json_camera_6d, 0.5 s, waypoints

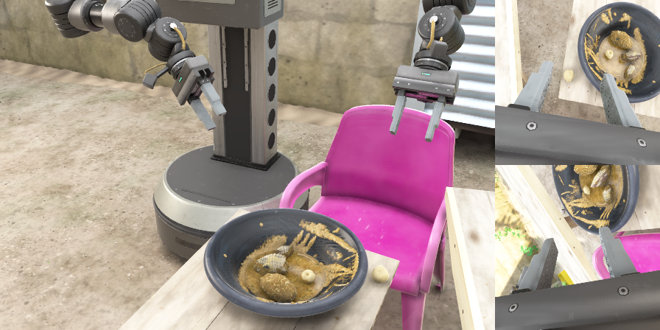R -70 -101 1045, 51 84 -20, -41 44 80, 49. L 310 -64 932, -32 94 -14, -86 -23 46, 55. Camera 1101, -2 -88 -47
{"right": {"position": [-0.070, -0.101, 1.045], "rotation": [-0.753, 0.326, -0.572, -0.414, 0.442, 0.796], "gripper": 0.049}, "left": {"position": [0.310, -0.064, 0.932], "rotation": [-0.399, -0.267, -0.877, -0.858, -0.230, 0.460], "gripper": 0.055}}

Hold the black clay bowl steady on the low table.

{"right": {"position": [-0.068, 0.010, 1.104], "rotation": [-0.752, 0.327, -0.573, -0.413, 0.443, 0.796], "gripper": 0.049}, "left": {"position": [0.313, 0.047, 0.991], "rotation": [-0.399, -0.267, -0.877, -0.858, -0.230, 0.460], "gripper": 0.055}}
